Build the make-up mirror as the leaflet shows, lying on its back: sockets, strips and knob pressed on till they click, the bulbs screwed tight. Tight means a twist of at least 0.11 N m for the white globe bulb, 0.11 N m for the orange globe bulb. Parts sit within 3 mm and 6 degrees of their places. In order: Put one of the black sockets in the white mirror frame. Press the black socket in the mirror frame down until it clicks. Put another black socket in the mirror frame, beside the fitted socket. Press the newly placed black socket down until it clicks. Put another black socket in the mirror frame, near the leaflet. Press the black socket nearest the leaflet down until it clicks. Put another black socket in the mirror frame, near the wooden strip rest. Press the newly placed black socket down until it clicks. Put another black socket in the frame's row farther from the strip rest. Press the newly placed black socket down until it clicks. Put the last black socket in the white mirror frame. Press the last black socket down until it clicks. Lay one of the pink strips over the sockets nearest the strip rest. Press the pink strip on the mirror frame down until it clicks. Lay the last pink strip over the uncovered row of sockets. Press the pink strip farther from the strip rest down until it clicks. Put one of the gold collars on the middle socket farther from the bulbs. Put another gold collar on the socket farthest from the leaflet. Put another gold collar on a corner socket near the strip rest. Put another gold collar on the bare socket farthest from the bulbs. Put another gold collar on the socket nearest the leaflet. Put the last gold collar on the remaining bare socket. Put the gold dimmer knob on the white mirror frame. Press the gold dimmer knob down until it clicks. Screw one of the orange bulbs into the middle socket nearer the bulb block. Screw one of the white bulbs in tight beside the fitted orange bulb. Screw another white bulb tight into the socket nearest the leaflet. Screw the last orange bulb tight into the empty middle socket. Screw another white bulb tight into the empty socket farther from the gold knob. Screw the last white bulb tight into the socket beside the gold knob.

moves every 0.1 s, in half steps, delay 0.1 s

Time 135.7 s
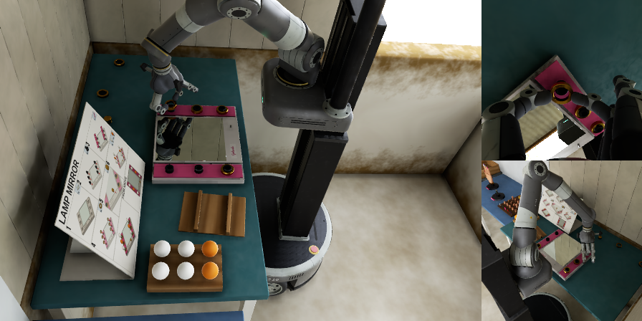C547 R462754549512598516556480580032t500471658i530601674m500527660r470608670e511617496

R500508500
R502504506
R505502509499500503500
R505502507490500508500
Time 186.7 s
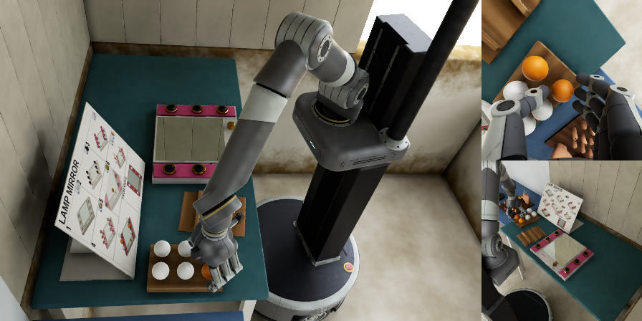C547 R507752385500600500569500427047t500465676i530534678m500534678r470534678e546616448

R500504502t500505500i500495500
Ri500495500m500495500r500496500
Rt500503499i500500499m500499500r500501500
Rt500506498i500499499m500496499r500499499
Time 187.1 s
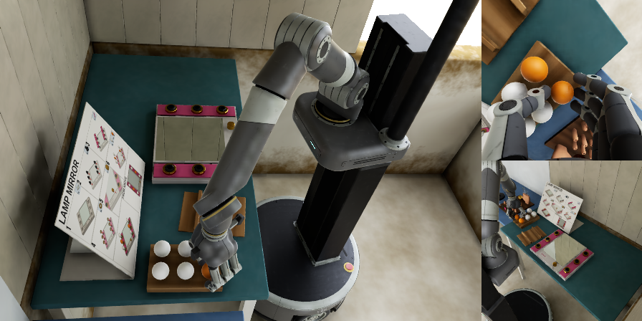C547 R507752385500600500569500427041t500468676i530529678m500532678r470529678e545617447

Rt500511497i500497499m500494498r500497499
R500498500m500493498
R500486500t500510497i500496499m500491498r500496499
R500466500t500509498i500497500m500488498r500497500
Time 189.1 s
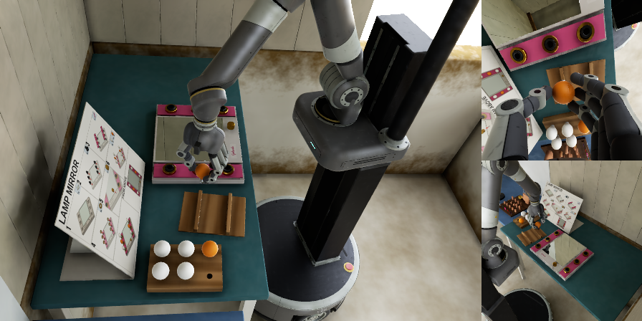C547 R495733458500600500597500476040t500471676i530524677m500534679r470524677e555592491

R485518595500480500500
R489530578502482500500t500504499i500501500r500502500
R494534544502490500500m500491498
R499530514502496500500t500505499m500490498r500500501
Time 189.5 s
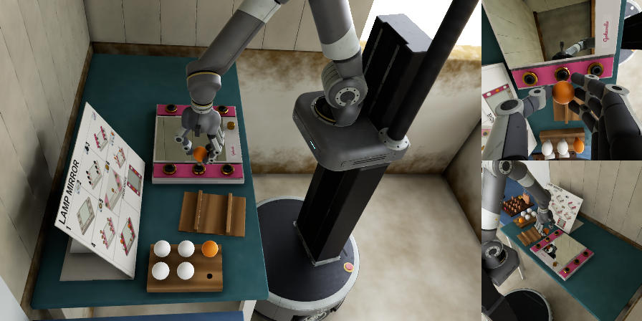C547 R492737478500600499600500490040t500470676i530525677m500533679r470525677e553592499

R500518500t500507498i500499500r500499500
R500506500t500508498i500498500m500489498r500498500
Rm500490498
Rt500507498i500499500m500491498
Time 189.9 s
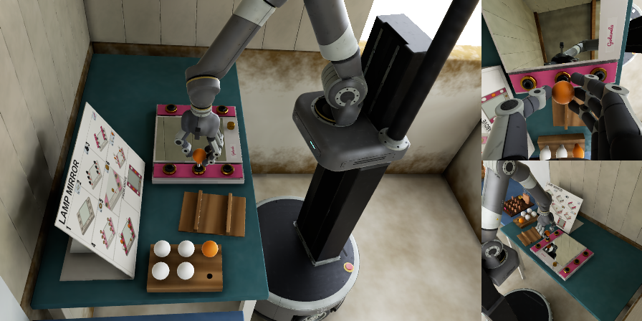C547 R492741478500600500600500491040t500470676i530524677m500533679r470525677e550594499

Rt500505499i500501500m500492498r500501500
Rt500504499i500502500
Rt500503499m500493498r500502500
Ri500502501m500493499
Rt500504499i500501500m500492498
R500502498t500507498i500499500m500491498r500499500
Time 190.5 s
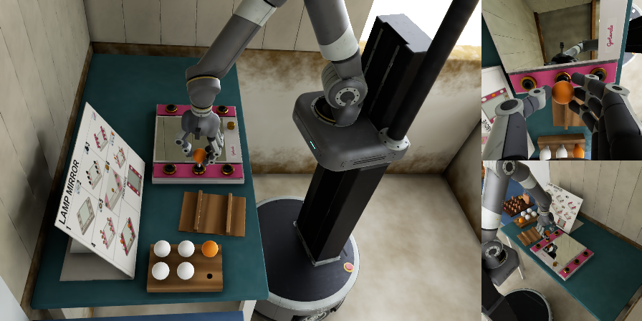C547 R492741478500600500600500491040t500469676i530526678m500533678r470526677e550594499

R498506498t500509498i500498499m500490498r500498500
R498508500
R500510502
R500512500t500507498m500491498
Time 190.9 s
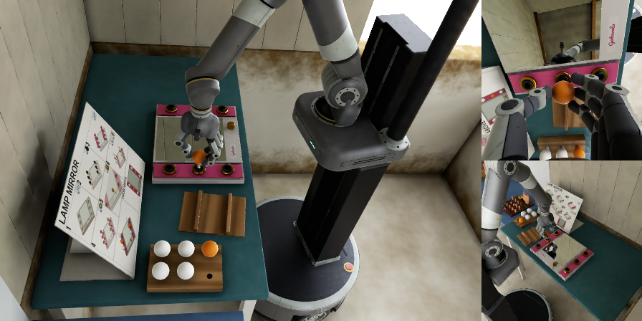C547 R492742478500600500600500491040t500471676i530524677m500533679r470525677e549595499

R500512500t500505499m500492498r500501500
R500510500t500503499i500501500
R502510500500508500500i500502501m500493499r500502501
R502506502500550500500
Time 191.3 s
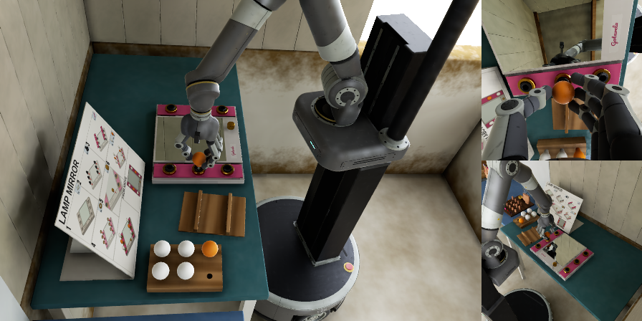C547 R492745478500600500600500490040t500470676i530524677m500533679r470525677e547596499

R502504502500594500500m500491498r500501500
R502504502500612500500t500505499i500499500m500490498r500499500e507498464
R502502502500616500500
R502502500500616500500t500506499
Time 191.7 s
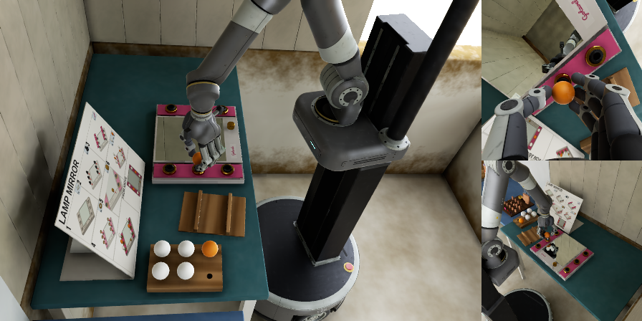C547 R493745478500600500570500429040t500470676i530525678m500533678r470526678e548596494

R502502502500616500500m500491498
R504502502500616500500
R504502500500616500500t500504499m500492499
R502502498500616500500i500501500r500501500
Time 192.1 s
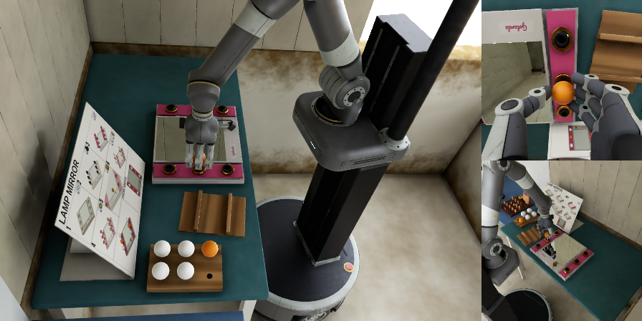C547 R493745479500600500489500401040t500470676i530525678m500533679r470525678e550595487

R502502498500616500500t500503500m500493499e508504458
R502502498500616500500t500502500r500502500
R502502498500616500500i500501500
R500502498500616500500m500494499
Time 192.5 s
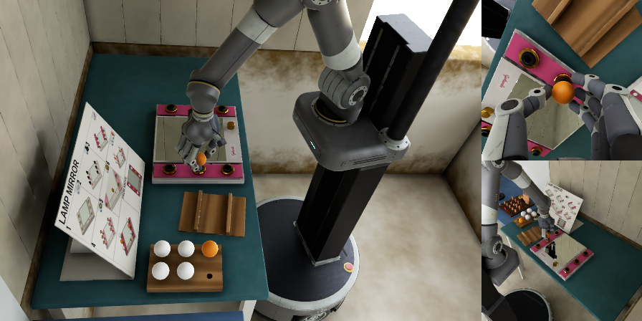C547 R494745478500600500416500446041t500470676i530526678m500534679r470526678e552596479

R500502498500616500500
R500502498500616500500t500503499m500493499
R500502498500616500500r500499500e510516448
R500502498500616500500t500504499m500492498
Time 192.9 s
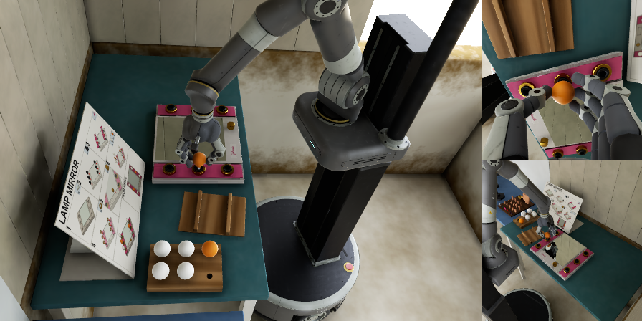C547 R494746478500600500405500532041t500470676i530526678m500534679r470527678e553598470

R498502498500616500500i500499500m500491498
R498502498500614500500t500505499
R498502498502614500500m500493499
R498502498502614500500
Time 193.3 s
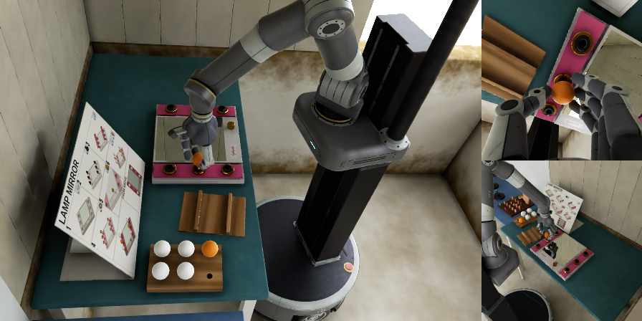C547 R493746477500600500466500594040t500470676i530526678m500533679r470526678e555602459

R498502500500614500500t500504499
R498502502500614500500e512542438
R498502502500614500500t500503499i500501500
R498502502500614500500t500503499m500494498r500501500
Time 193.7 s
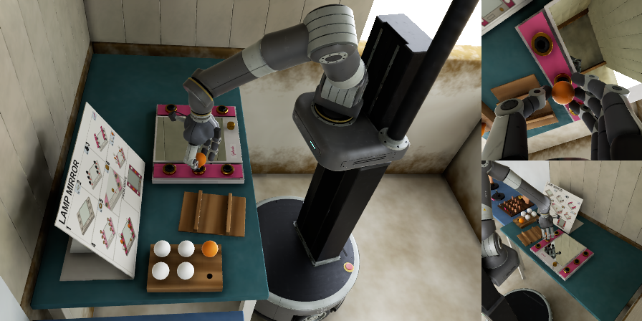C547 R493746477500600500552500586040t500470676i530525678m500533679r470526678e558610446

R498502502500614500500
R500502502502614500500
R500502504502614500500t500505499i500499500m500491498r500499500
R500500504500614500500t500509498i500497499m500489498r500497499
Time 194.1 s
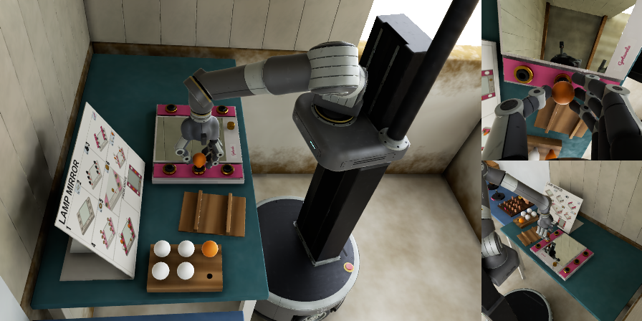C547 R492746478500600500599500514041t500469676i530526678m500533678r470527678e561622432

R502500504500614500500t500510498r500496499
R502502502500614500500
R502502502500606500500t500507498m500491498r500499500
R502502502500566500500t500504498i500501500m500492498r500501500
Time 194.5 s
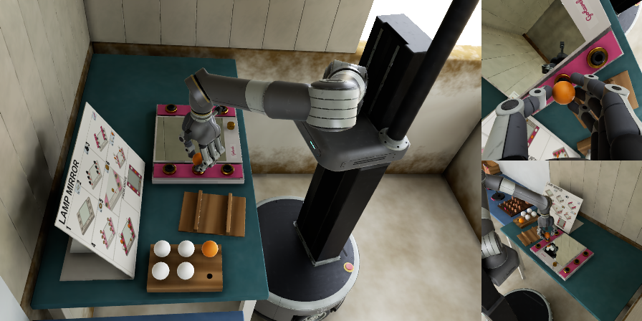C547 R492746478500600500574500433040t500471676i530524677m500533679r470524677e563637421

Rt500503499r500502500
Ri500502501m500493499r500503501
R500500500m500491498r500502500
Rt500504499i500500501m500493499r500500501
R500496500500496500500t500502500i500499500m500498500r500499500
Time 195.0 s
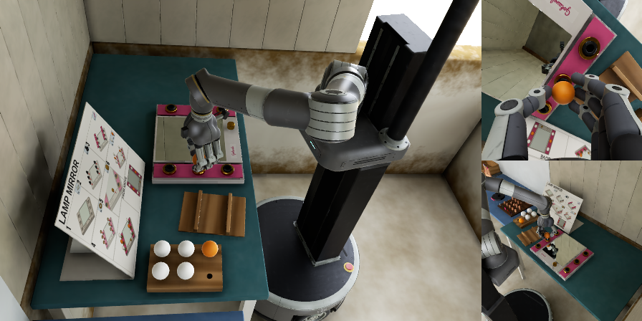C547 R493746478500600500560500420040t500470676i530525678m500533679r470526678e563642418

R500494500500486500500t500499500i500500499m500501500r500500499
R500496500500448500500t500498500i500502499m500502500r500502499
R498498498498408500500t500496500i500504500m500503500r500504500
R498498498500392498500t500495499i500505500m500504499r500505500
